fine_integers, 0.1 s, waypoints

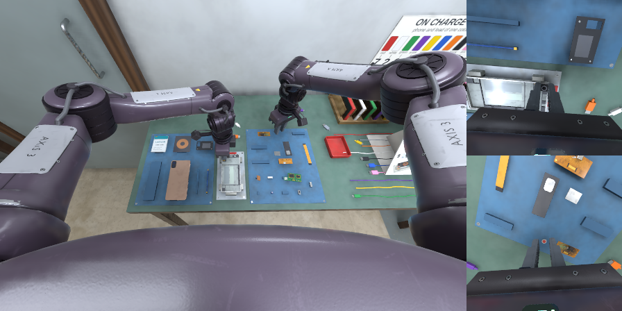R 602 -196 39, 0 0 -100, -51 86 0, 18. L 485 35 32, 0 0 -100, 100 1 0, 12. Base. Head 0 60. Camera 124 -1 662, 49 0 -87, 0 -100 0
60213,-19644,3880,-8248,30288,0,1775,48459,3538,3201,-22073,-22352,-15,1237,0,0,0,-17,10495

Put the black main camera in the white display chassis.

60258,-19637,3898,-8119,30325,-2,1775,48428,3537,3160,-22087,-22350,-85,1737,47,36,-3,-5,10428
